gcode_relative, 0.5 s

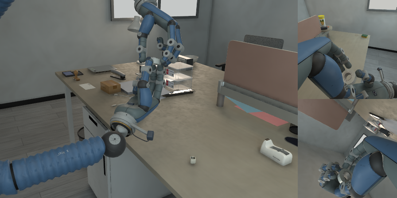R 773 347 383, 7 40 91, 17 90 -41, 45, tips 27 39 198, 43 110 200, 11 110 200, -19 68 91. L 775 364 413, -8 -48 -87, -98 20 -2, 61, tips 26 -32 198, 42 -118 200, 11 -118 200, -19 -65 106. Camera 968 -557 625, -21 91 -37, 97 23 2

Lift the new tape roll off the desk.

T1 G91 G1 X0.0 Y0.0 Z0.0 A0.0 B0.0 C0.0 S29.9
T2 G91 G1 X1.0 Y6.2 Z16.0 A4.8 B-0.3 C0.6 S60.1
